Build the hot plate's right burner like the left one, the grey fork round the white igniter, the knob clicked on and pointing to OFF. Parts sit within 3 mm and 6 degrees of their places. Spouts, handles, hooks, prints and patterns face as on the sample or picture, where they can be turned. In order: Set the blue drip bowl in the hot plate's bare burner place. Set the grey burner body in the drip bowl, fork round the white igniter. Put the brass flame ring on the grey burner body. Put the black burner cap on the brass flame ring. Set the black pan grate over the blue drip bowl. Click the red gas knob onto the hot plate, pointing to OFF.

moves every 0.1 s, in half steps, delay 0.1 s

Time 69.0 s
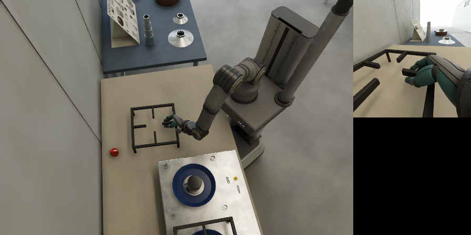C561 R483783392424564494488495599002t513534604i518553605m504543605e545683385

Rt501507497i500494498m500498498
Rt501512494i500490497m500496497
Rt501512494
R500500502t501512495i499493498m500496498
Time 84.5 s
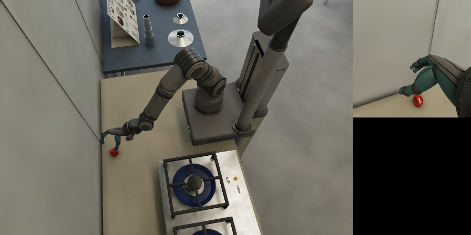C561 R422754350456571445417491554056t512505605i518574606m503574605e510664388

R485542483518542479500
R489542489516542479500
R492544493514544477500
R496544500514544475500
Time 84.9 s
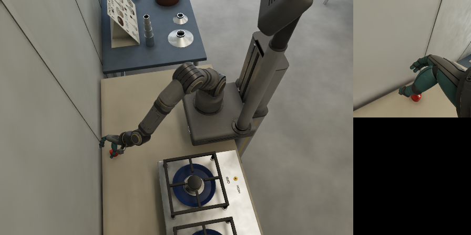C561 R419761347453580463431493572056t513505605i518574605m503574605e509671378

R500544504512544475500
R503544508512542473500
R509544511510542473500
R513544515508542473500
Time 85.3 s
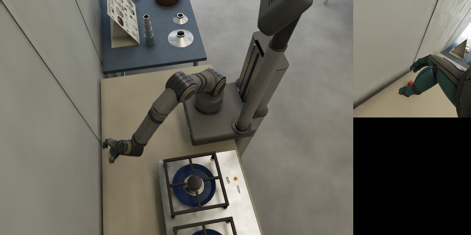C561 R419768348458588480450496586056t513505605i518574605m503574605e503678374

R517544519506542472500
R518542523504540472500
R518536523504534476500
R515528519501526482500
